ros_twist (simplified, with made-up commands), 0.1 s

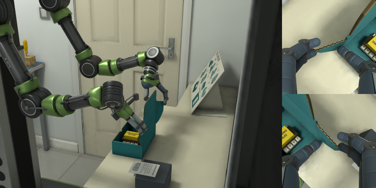R 632 -127 943, 49 34 -80, 72 -68 15, 31, tips 0 -25 145, 12 23 146, -12 24 147. L 647 130 943, 48 -34 -81, -73 -66 -16, 34, tips 0 24 146, 12 -24 147, -12 -30 147. Base. Camera 968 -1191 1563, -27 88 -39, 95 30 1

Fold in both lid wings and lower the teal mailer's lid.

right_twist: {linear: {x: 0.000, y: 0.000, z: 0.000}, angular: {x: 0.00, y: 0.00, z: 0.00}}
right_gripper: {position: 0.022}
right_thumb: {thumb_x: 0.000, thumb_y: 0.015, thumb_z: 0.000}
right_index: {index_x: 0.000, index_y: -0.014, index_z: 0.000}
right_middle: {middle_x: 0.000, middle_y: 0.012, middle_z: -0.004}
left_twist: {linear: {x: 0.000, y: 0.000, z: 0.000}, angular: {x: 0.00, y: 0.00, z: 0.00}}
left_gripper: {position: 0.027}
left_thumb: {thumb_x: 0.000, thumb_y: -0.013, thumb_z: 0.001}
left_index: {index_x: 0.000, index_y: 0.014, index_z: 0.000}
left_middle: {middle_x: 0.000, middle_y: 0.000, middle_z: 0.000}
cmd_vel: {linear: {x: 0.000, y: 0.000}, angular: {z: 0.00}}
